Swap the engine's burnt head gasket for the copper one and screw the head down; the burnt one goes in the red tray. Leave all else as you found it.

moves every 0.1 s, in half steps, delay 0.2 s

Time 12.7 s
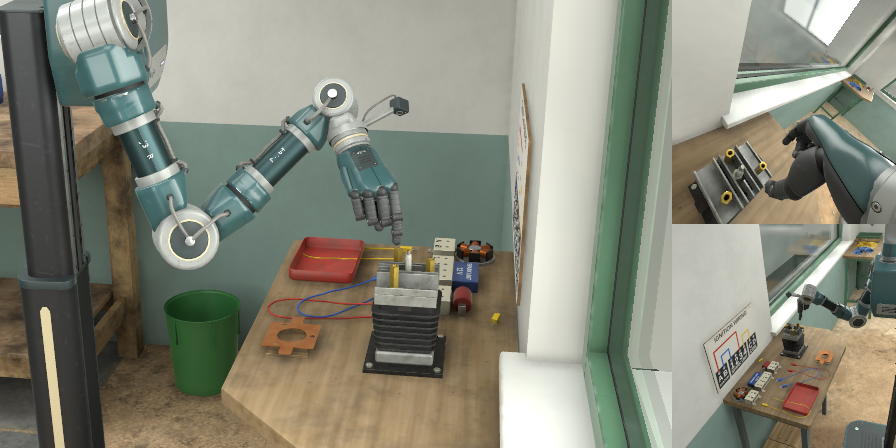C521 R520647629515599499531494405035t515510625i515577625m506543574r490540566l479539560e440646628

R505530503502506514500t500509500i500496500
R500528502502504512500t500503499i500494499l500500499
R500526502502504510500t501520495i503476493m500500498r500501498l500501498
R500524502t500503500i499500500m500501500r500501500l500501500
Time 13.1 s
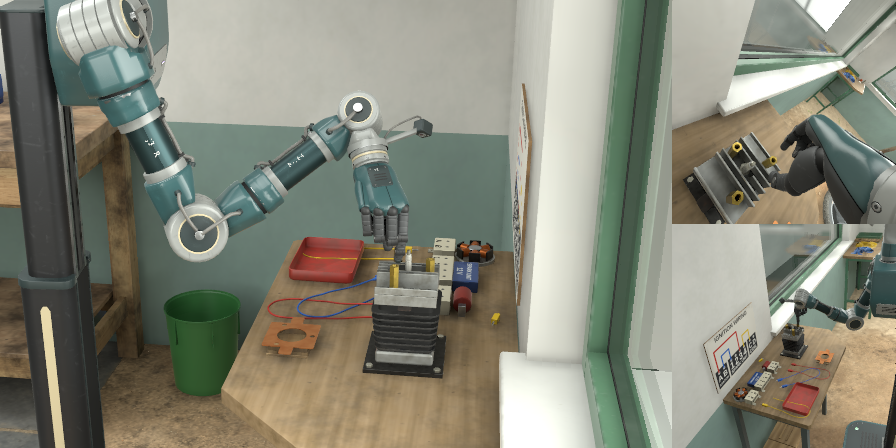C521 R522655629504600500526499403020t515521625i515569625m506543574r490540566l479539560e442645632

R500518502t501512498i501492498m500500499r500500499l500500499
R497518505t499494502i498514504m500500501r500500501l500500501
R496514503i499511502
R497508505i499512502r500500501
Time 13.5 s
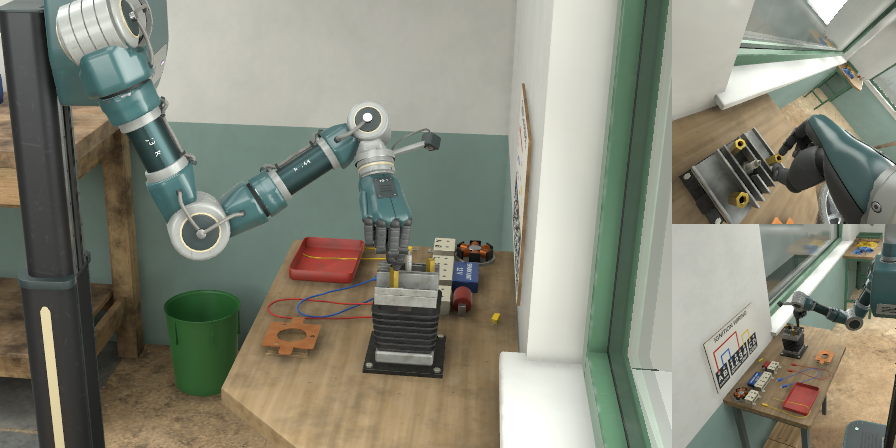C521 R522660629500600500524500403005t516532623i516560624m506544573r490541565l478539559e442645633

Ri500503500
Ri500498499
hold
Rt500504500i500496500
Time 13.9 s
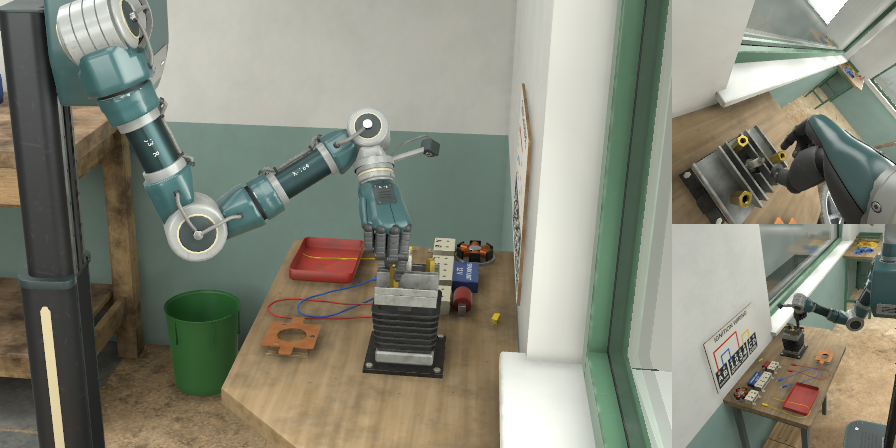C521 R522661630500600500524500403016t515526624i515569625m506543574r490540566l478539560e441645633

R498498500500498500500t500508500i500492500
Rt500503500i500495500
R498498500498496500500t501506499i501494499m500500499r500500499l501500499
R498498502498496500500t500501500i500498500m500500501r500499500l501500500
R498498502500494500500t500504500i500496500r500500501
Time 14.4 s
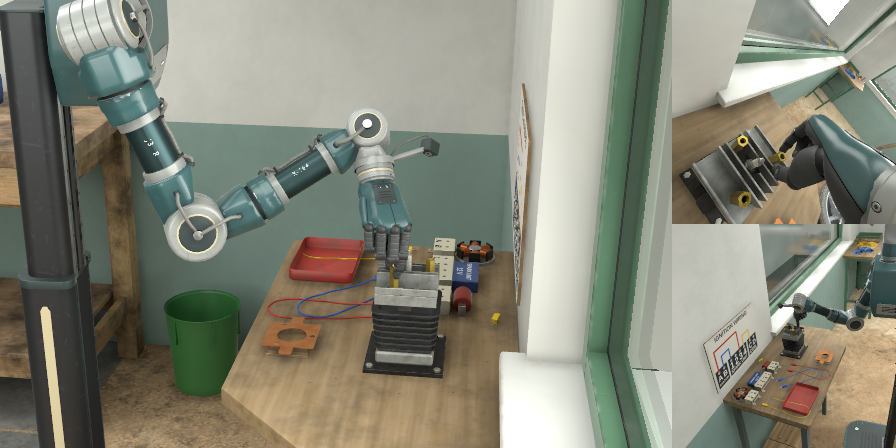C521 R522661629500600500525500403007t515531624i515563625m506543574r490540566l478539560e441645633

R498500502500490500500i500501500m500500501r500500501
R498500502500470500500t500503499i500496499m500500499r500500499
R498498502500446500500t501509497i502490497m500500497r500500497l500500497
R498498500500416500500t502514494i503484494
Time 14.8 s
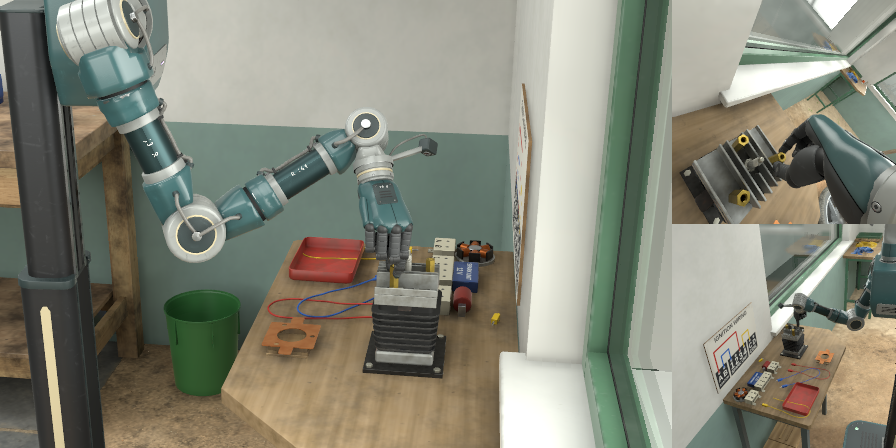C521 R522661629500600500532500405004t515534624i516561625m506543575r490540566l479539560e440646630

R500498500500394500500m500500497r500500497
R500496502500382498500t501515495i502485495m500500497r500500497l501500498e453490382
R501496504500380498500m500500497r500500497l501501498
R501496504502378498500m500500497r500500497l501501498
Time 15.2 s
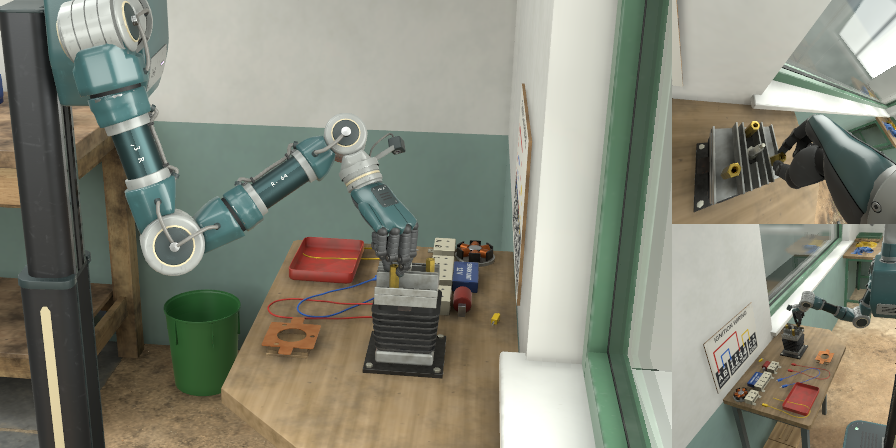C521 R522661629499600499587500451001t515535623i516559625m506544571r490540562l479539557e430646612

R501496504502378500500m500500497r500500497l500500498
R501496504502378500500
R501496506502380500500m500500497r500501497l500500498
R501496506502380500500e548442444
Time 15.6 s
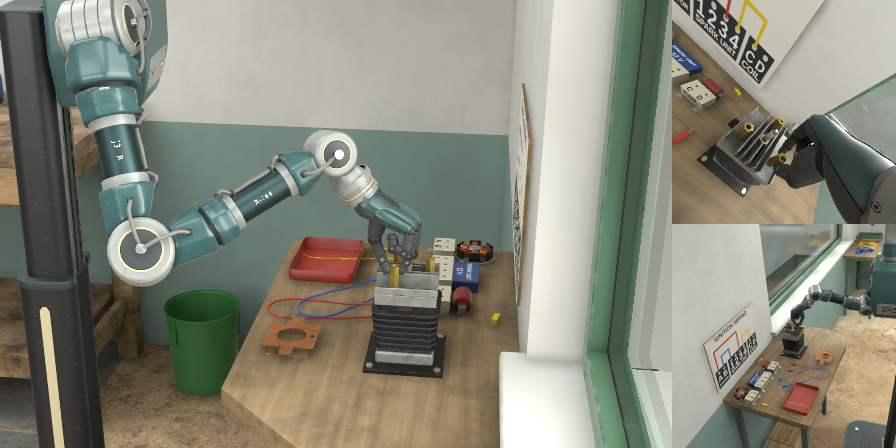C521 R522661629500600499597501524001t515535624i516559625m507544567r490540559l479540554e428636588

R501496506502380500500m500500497l500501498
R501496506502378500500
R501496506502378500500t502517494m500501498r499501499l500501499e590464518
R499496506502378502500
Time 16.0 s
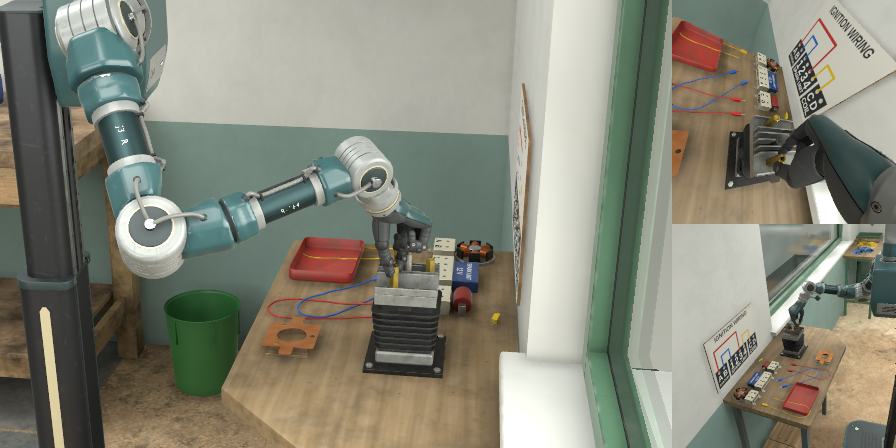C521 R522661629500600499546501589002t515534624i516558625m507544564r490541557l479541552e440626581

R499496506500382502500
R499496506500402500500i502488495r500502499
R499496506500428500500
R499496506500460500500e535478515
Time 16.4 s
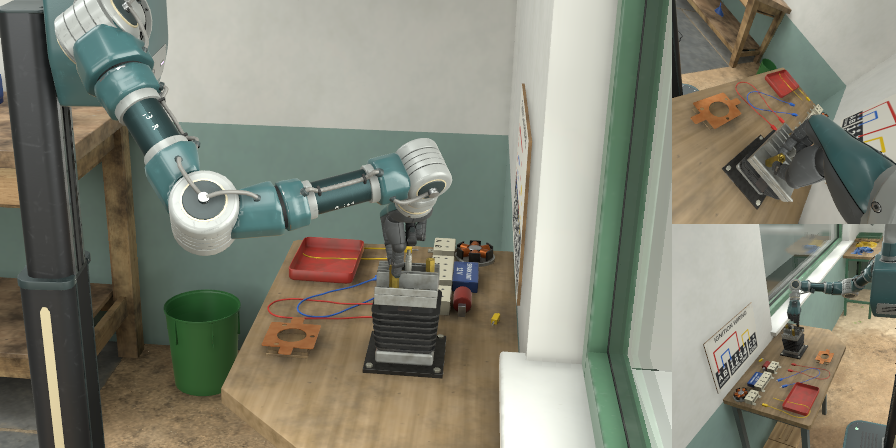C521 R522661629500600500465500594002t517534624i516558625m507545563r490542556l478541551e458619588

R499496506500484502500
Rt498517494
hold
Rt499513496i502490497
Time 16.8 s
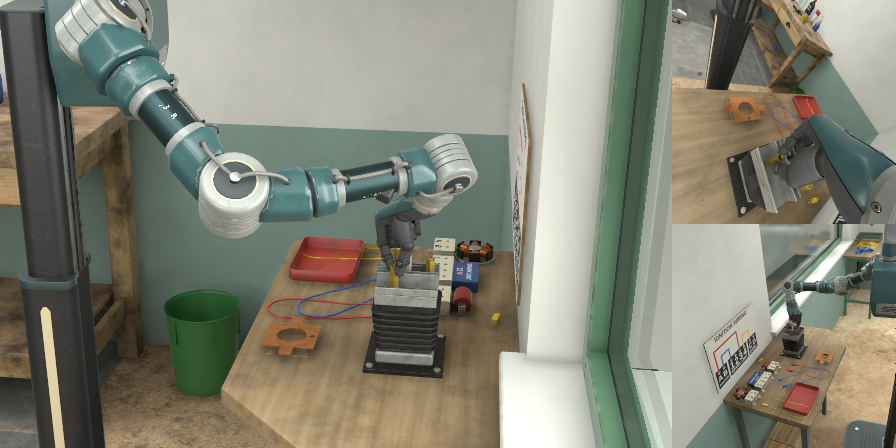C521 R522661629500600501443499582002t518534624i516558625m507545563r490543556l478541551e462616589

R498498502498508500500t500504499i501497499
R498500498498522500500t500499500i500501500
R498500498498562500500t500499500i499501500
R498500498498600500500t500498500i499501500
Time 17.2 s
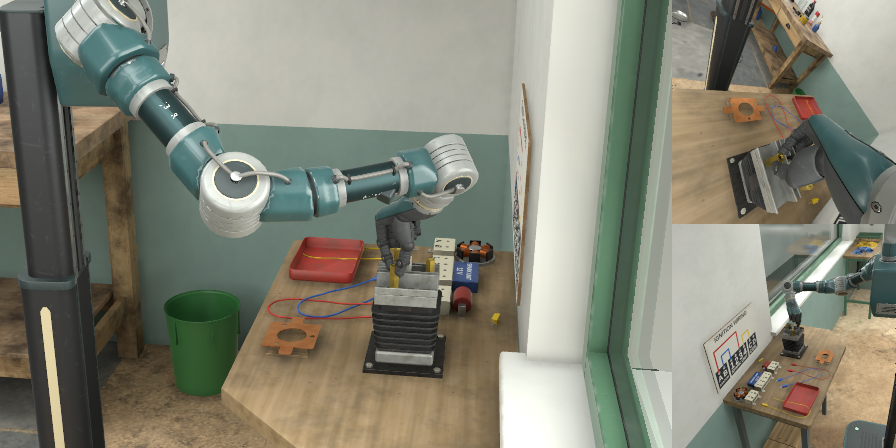C521 R522661629500600501446499584003t517534624i516559625m507545563r490543556l478541551e461617588

R498500498500622500500t500498500i499502500
R498500498500626498500
R498498500500624498500
R499498504500622500500
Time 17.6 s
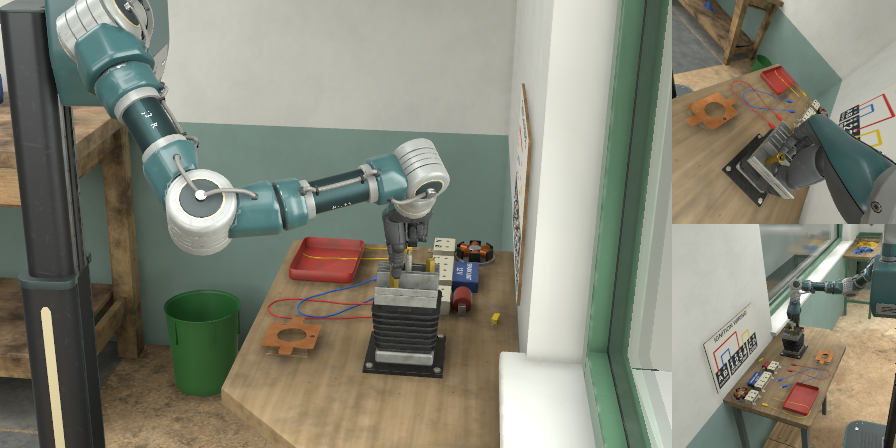C521 R523661629500600500513500599007t517531624i515561625m507545563r490543556l478541551e444623580

R499498504500620500500e435540512
R499498504500620498500
R498498502500624498500m500500502r500499502l500499502
R498500502500626498500t499499500i500501500l500499504
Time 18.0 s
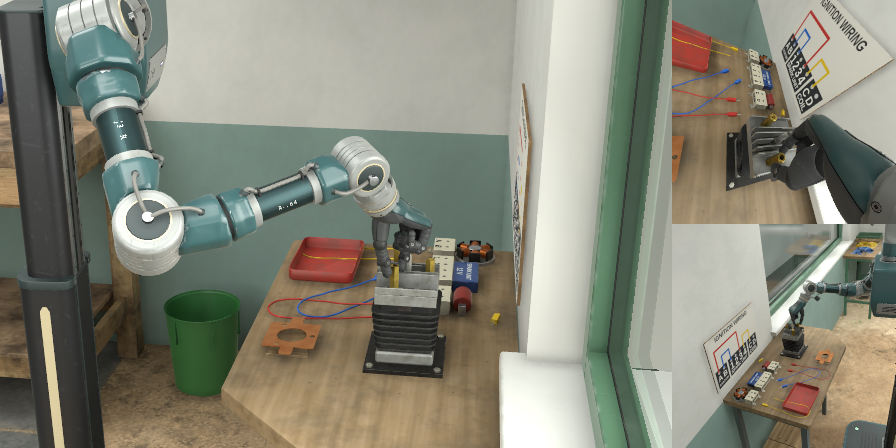C521 R522661629499600500583501556008t517530624i515562625m507545563r490543556l478541551e430631581

R498500502498628500500i500502500m500499507r500498506l500499503
R496500503498628500500t498499500m500499504r500499503l501498503
R496500503498628500500m500498505r500497504l501498503
R496500503498626500500m500499504r500498503l501499503
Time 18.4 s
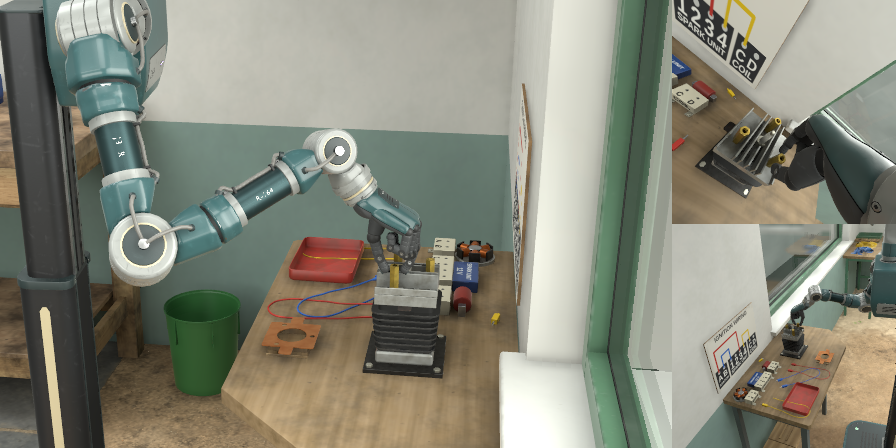C521 R522661629500600501596500472009t516530624i515563625m507544568r490541560l478540555e431643602

R497498505498610502500r500499503
R495498505498590502500r500500502l500500502
R494500503498556502500m499501502
Rr500501502
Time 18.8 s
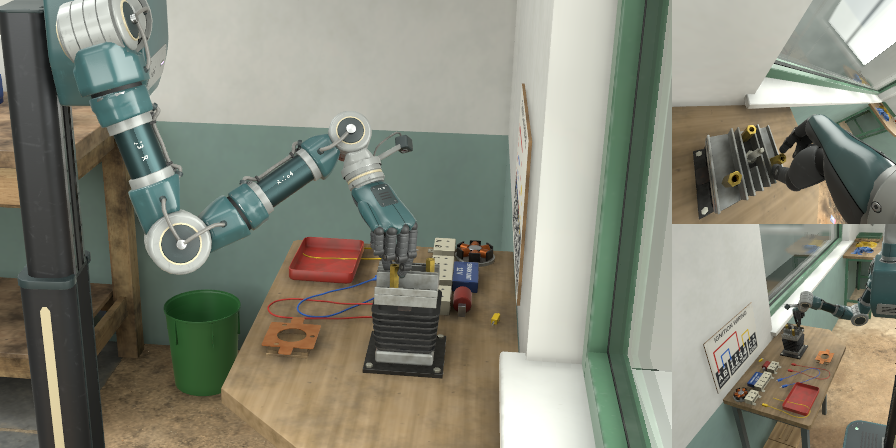C521 R522661629500600501545501411009t515530624i515564625m507542572r490539564l479539558e440645625

Rl500501501
R496498503498500500500
Rm500500501
R499498504t500502500
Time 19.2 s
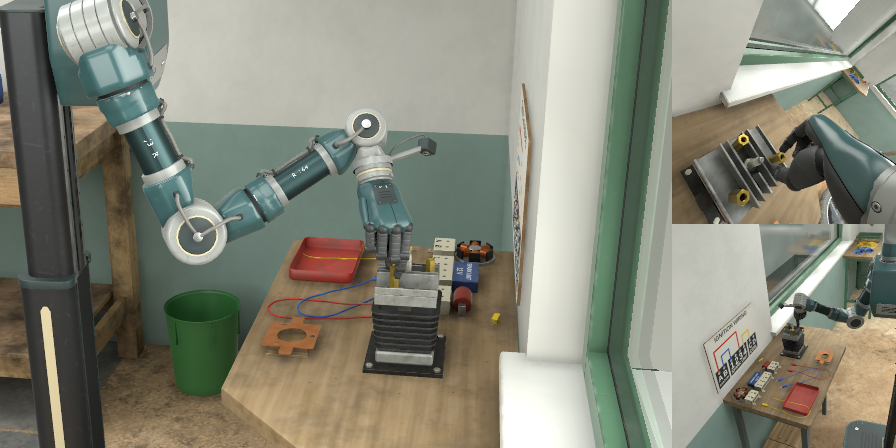C521 R522661629500600500530500404009t515530624i515564625m506543573r490540566l478539560e441645627

Rt500505500i500496500l501500500
R498498502500498500500
R498500502500494500500t500505500i500496500
R498500502500492500500t500501499i500498499
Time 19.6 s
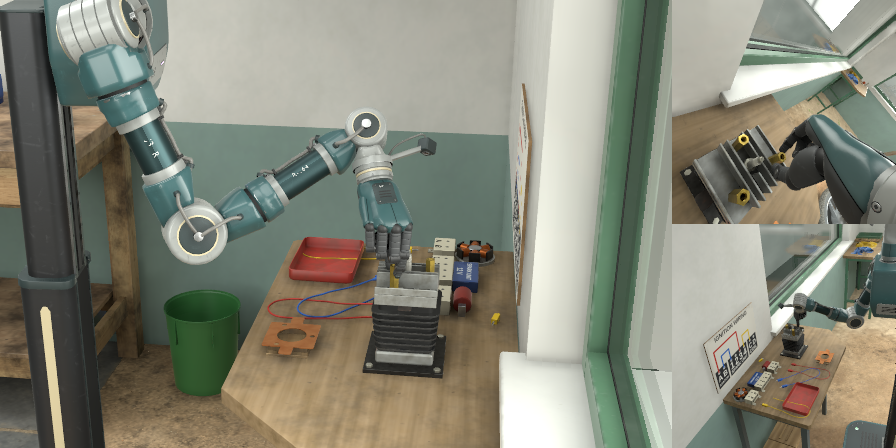C521 R522661629500600500530500405004t515533624i516562625m506543574r490540566l479539560e442645627

R498498502500474500500t500507497i501492497m500500498r500500499l500500499
R498498502500452500500t501513495i502486495m500500497r500500497l500500497e476504451
R498498500500420500500t502515495i503485495m500500497
R500498500500394500500t501514495m500500497r500500497l501500497
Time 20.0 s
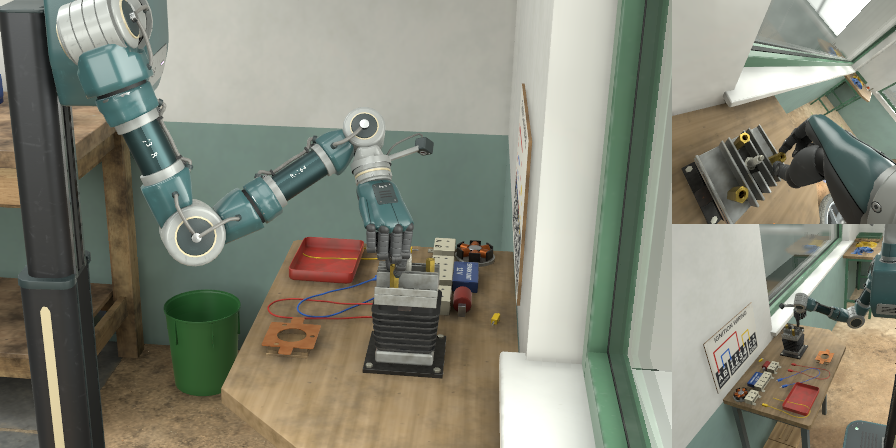C521 R522661629500600500542500409002t515535623i516560625m506543573r490540565l479539559e439645623

R500496500500378498500m500500497r500500497e451480378
R500496502500374498500t501515495m500500497l501501498
R500498502500374500500m500500497r500500497l500500498
R503498504502374500500
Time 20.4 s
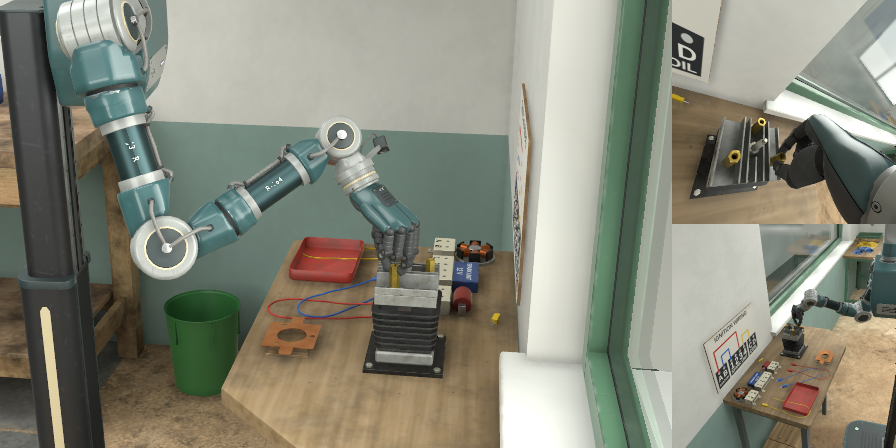C521 R522661629499600499593500462001t516535623i517559625m506544569r490540561l479539556e430642600

R503498504502376500500m500500497r500501497l500500498
R500498502502378500500
R500498502502380500500i501487495m500500497l500501498e546444455
R500498502504380499500m500501498r499501498
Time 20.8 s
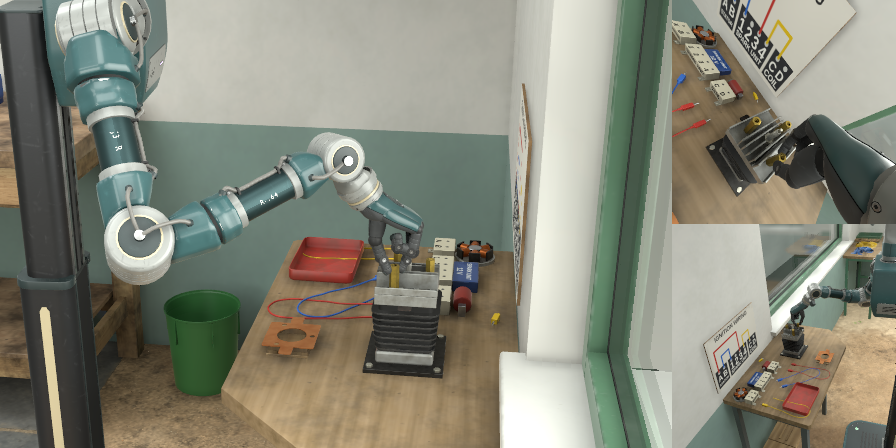C521 R522661629499600498588501547001t516535624i517559625m506544566r490541558l479540553e432628579

R500498502502378500500
R500500502502376500500
R501500504502374502500m500501499r500502499l500501499
R501498504500374502500
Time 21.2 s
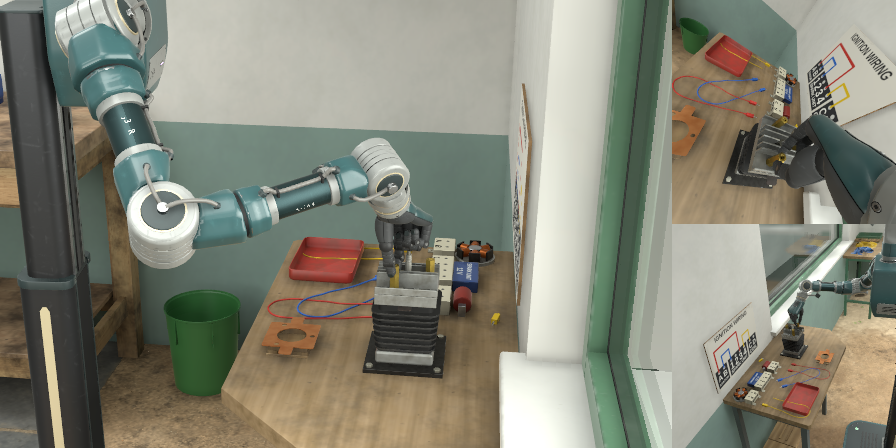C521 R522661629501600499511501599002t517535624i516559625m506545564r490541556l478541552e446621579

R501498504500404500500
R499498504500452500500
hold
R498498502
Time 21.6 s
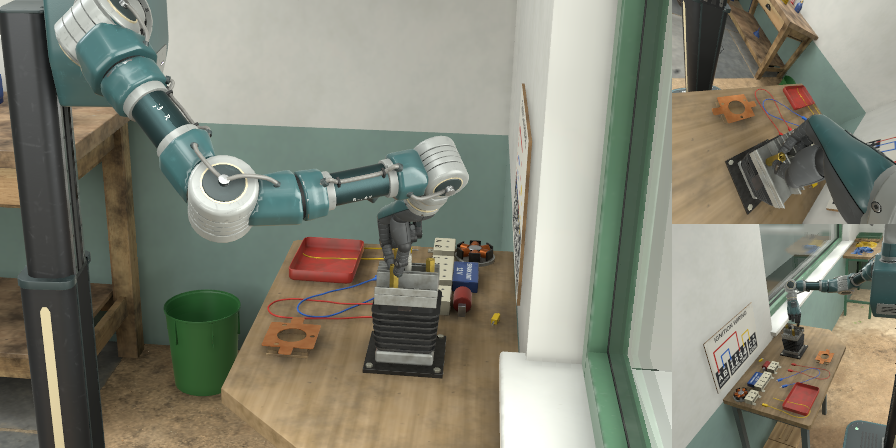C521 R523661629501600501450500587002t518536624i516559625m506545563r490543556l478542551e461616587

Rt498514495
R498498502500504500500t499507498i501494498
R498498502500512500500t501500500i500499500
R498500502500544500500t500499500i500501500
